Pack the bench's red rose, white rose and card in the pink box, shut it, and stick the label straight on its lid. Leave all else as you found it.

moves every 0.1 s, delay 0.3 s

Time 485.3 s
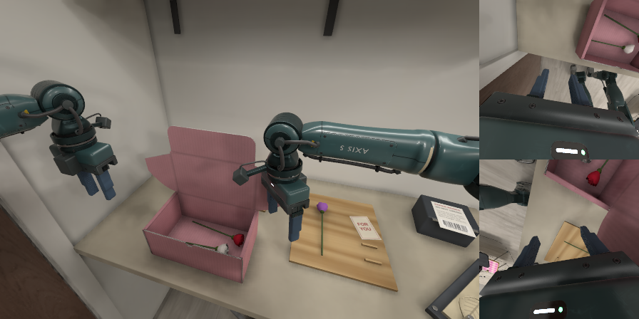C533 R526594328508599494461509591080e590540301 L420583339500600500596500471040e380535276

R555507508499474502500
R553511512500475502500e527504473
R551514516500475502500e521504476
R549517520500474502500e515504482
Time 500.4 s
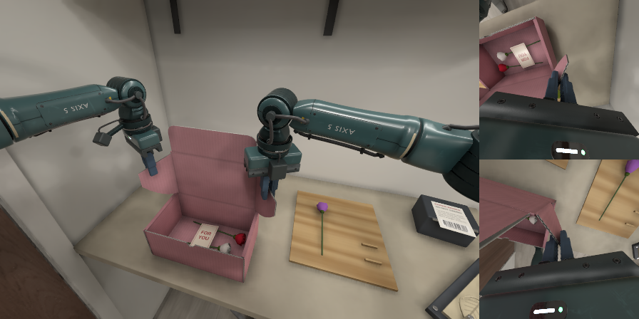C533 R514586341498600503599501515007e582539304 L440586364503600502426500567006e402531297

R487501499502526500500 L509502492501475499500
R487502498504524499500 L509503491503476498500
R488504496508521499500 L507505490506478497500
R489506494511518498500 L505507489509481496500
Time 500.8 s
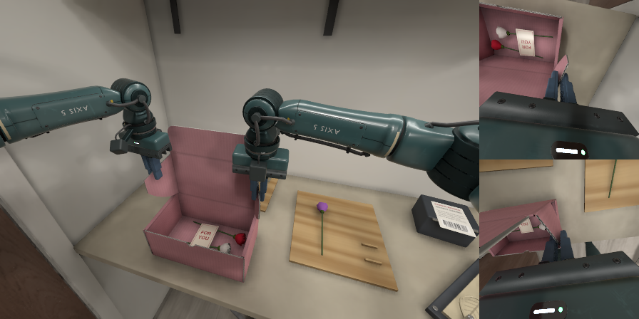C533 R509587340500600504597501474007e577538305 L444586360501600504405500532006e401530296

R491508492513514498500 L502509488512486494500
R491510490515510497500 L500511487514489493500e474503478
R493512489517506496500 L498513487516494493500
R495513488518502495500 L497515487517498494500
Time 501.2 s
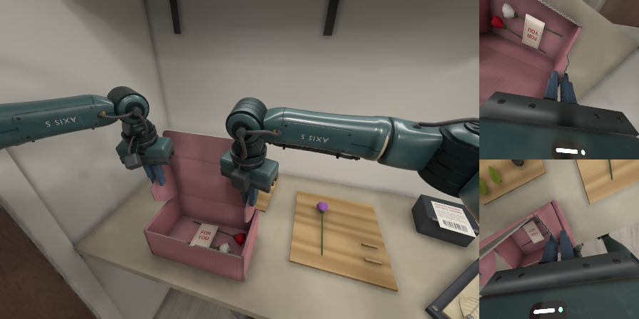C533 R504588339504599514587503450007e573537306 L447588356503599513400503506007e395530292

R497514488517497493500 L496516488517501495500
R498515489516494491500 L495517489517503496500
R499516490515492490500 L495517491518505497500
R499517491515491489500 L495518492518506498500
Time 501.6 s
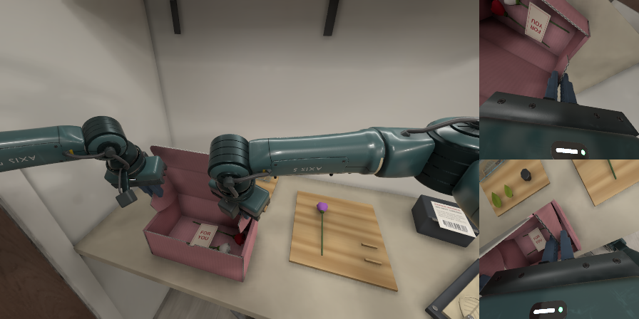C533 R501594334512591540583513445007e570536307 L446594350511591540401512500007e384533282

R500518492515491487495e475500502 L495519494519506499500
R501517493515491487500 L495518495518506500500
R501516494513492487500 L496517496517506501500
R502514496511494489500 L496514498515505501509
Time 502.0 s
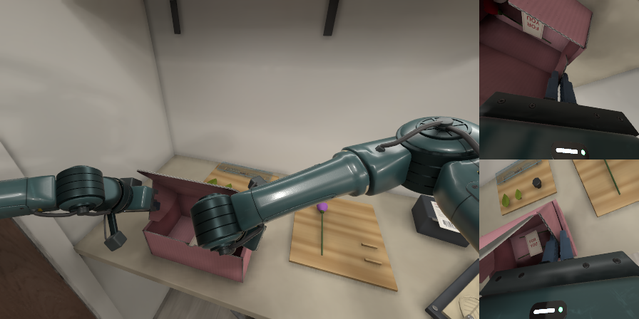C533 R501601330519576562590511459006e563537308 L444601347518576563402514511006e375541271

R502509498506497494500 L497508499e496512490
L499503501503501500500
R500501500
L499498499500500501518
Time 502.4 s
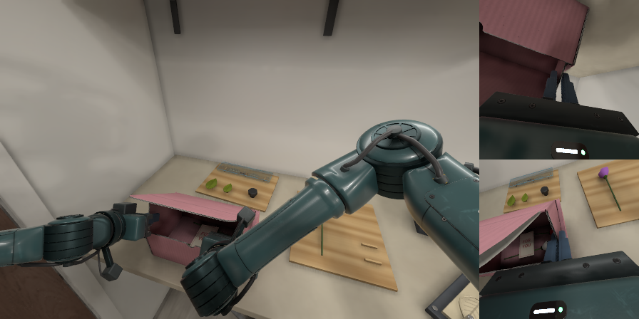C533 R501607327523559578596502471002e552538308 L443607345523560577403510522015e372548263

L496490488501503505500
L493483478502506508500
L493483478502505506500
L492489486
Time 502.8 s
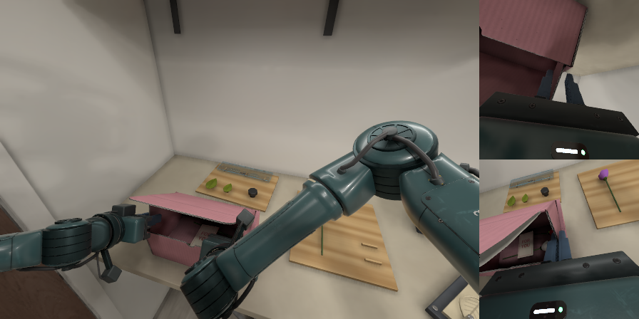C533 R501607327523559578596502471002e551539308 L442607344523559577403508523029e371550262

L481495497501501501500
L467500506
L457501511497500501500
L457499513493500502500
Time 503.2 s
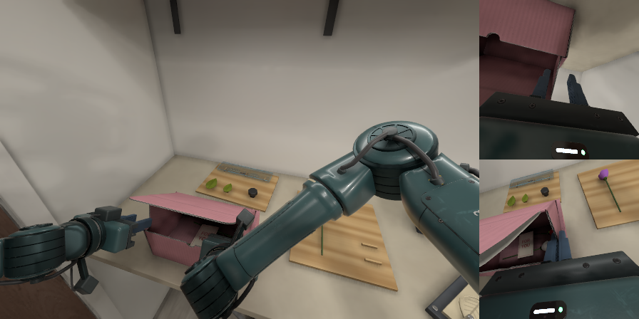C533 R501607327523559578596502471002e551539308 L440601337523559578404501528034e368547253

L473498509494500502500
hold
L499500500
hold
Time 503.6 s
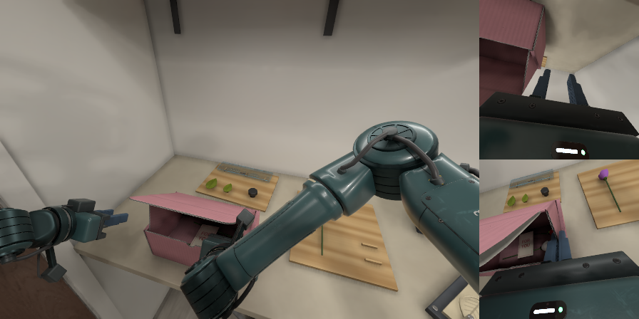C533 R501607327523559578596502471002e551539308 L423601340522563575404500529034e366546243

L500498502499500500500
L500488508492500503500
L502475514485500505500
L508467520478501507500
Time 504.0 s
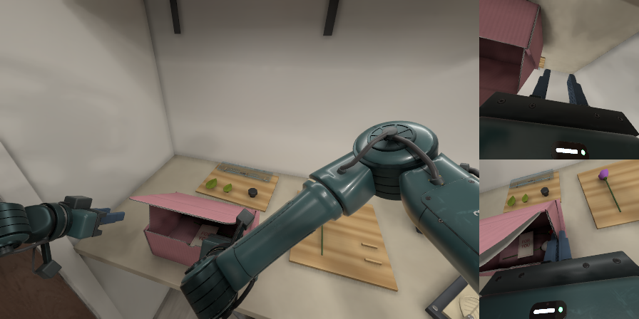C533 R501607327523559578596502471002e551539308 L421600341522565573404500529034e366546242

L513465523473501508500e521474562
L526471522471500509500e534468573
L539479519470500510540
L553493512472500509540
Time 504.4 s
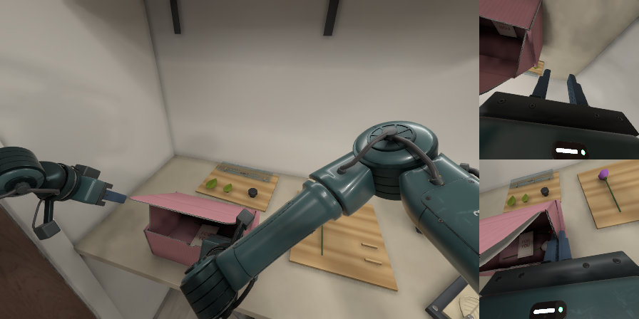C533 R501607327523559578596502471002e551539308 L422591346517579559404499529034e368543254

R500501500500500500500 L560503506477500507540
L563512500486500505540
L563518496494500502533
L559522492499500501500
